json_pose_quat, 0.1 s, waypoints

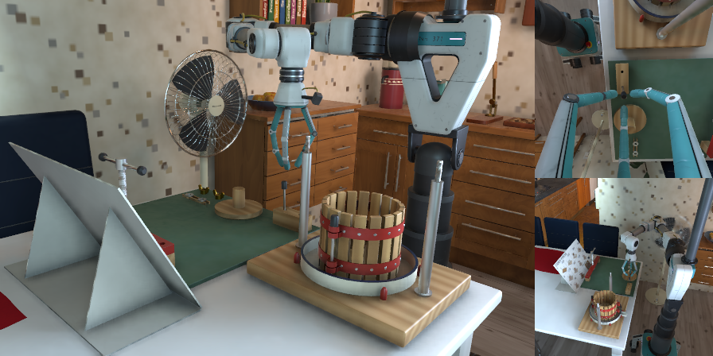R 318 -262 939, 0 1 -100, 81 -59 0, 29, tips 0 -21 199, 18 10 199, -18 11 200. Base. Camera 1264 418 1234, -75 -60 -28, -63 78 2
{"arm": {"position": [0.318, -0.262, 0.939], "rotation": [0.004, -0.890, -0.455, -0.003], "gripper": 0.029, "thumb": [0.000, -0.021, 0.199], "index": [0.018, 0.010, 0.199], "middle": [-0.018, 0.011, 0.200]}, "base": [0.000, 0.000, 0.000]}

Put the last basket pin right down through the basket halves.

{"arm": {"position": [0.317, -0.277, 0.912], "rotation": [0.000, -0.886, -0.464, -0.002], "thumb": [0.000, -0.021, 0.200], "index": [0.018, 0.011, 0.199]}}
